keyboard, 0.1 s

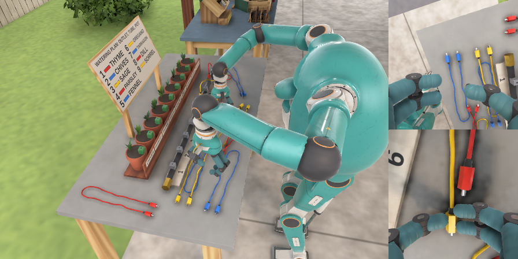R 58 927 1225, 0 100 0, 98 0 18, 7, tips 0 -15 129, 12 8 130, -12 10 131. L -17 702 635, -3 100 0, -82 -2 57, 26, tips 0 22 129, 12 -21 130, -12 -21 130. Base. Camera 933, -5 65 76, 100 8 0

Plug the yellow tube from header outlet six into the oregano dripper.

R> a5 r16 s2 q2 j3 x7
